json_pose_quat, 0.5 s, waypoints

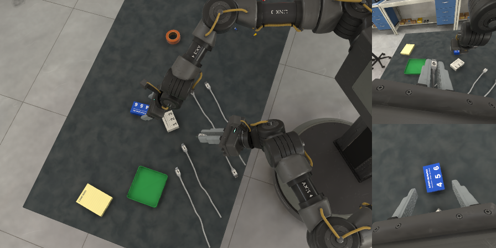R 704 -420 58, 43 -38 -82, -66 -75 0, 75. L 592 -166 253, 73 -53 -43, -68 -66 -33, 13. Camera 715 186 1343, -8 -35 -93, -90 42 -8
{"right": {"position": [0.704, -0.420, 0.058], "rotation": [0.105, 0.892, -0.339, 0.282], "gripper": 0.075}, "left": {"position": [0.592, -0.166, 0.253], "rotation": [0.069, 0.741, -0.407, 0.530], "gripper": 0.013}}

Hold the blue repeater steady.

{"right": {"position": [0.711, -0.426, 0.038], "rotation": [0.104, 0.892, -0.338, 0.282], "gripper": 0.062}, "left": {"rotation": [0.070, 0.740, -0.407, 0.531], "gripper": 0.000}}
